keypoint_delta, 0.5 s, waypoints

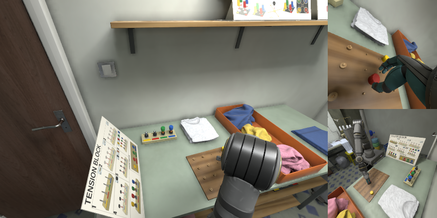R 329 634 448, 0 100 0, 31 0 95, 37, tips 13 15 104, 20 64 105, 5 64 106. Base. Camera 1483, 0 56 83, 100 0 0

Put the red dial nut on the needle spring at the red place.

R500519499502499505499499496t500500500i500500500m500501500 B500500500
